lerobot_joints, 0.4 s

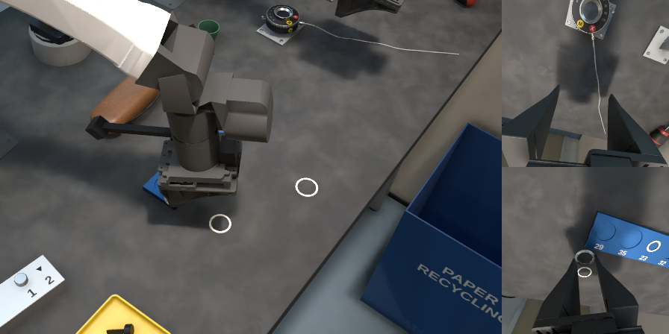R joints 23 18 99 56 88 -4, 367 -169 48, 10 7 -99, -45 89 2, 28. L joints 0 28 73 82 90 3, 399 296 109, -5 -1 -100, -4 100 0, 75. Camera 665 -558 747, -27 55 -79, 85 52 8
{"right_j1.pos": 22.7, "right_j2.pos": 18.2, "right_j3.pos": 99.3, "right_j4.pos": 55.5, "right_j5.pos": 88.3, "right_j6.pos": -3.8, "right_grip.pos": 38, "left_j1.pos": 0.1, "left_j2.pos": 27.7, "left_j3.pos": 73.4, "left_j4.pos": 81.7, "left_j5.pos": 89.6, "left_j6.pos": 2.6, "left_grip.pos": 100}

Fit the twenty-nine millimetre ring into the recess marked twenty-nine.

{"right_j1.pos": 27.1, "right_j2.pos": 16.0, "right_j3.pos": 105.5, "right_j4.pos": 51.6, "right_j5.pos": 87.6, "right_j6.pos": -3.8, "right_grip.pos": 36, "left_j1.pos": 0.1, "left_j2.pos": 27.7, "left_j3.pos": 73.4, "left_j4.pos": 81.7, "left_j5.pos": 89.6, "left_j6.pos": 2.6, "left_grip.pos": 100}
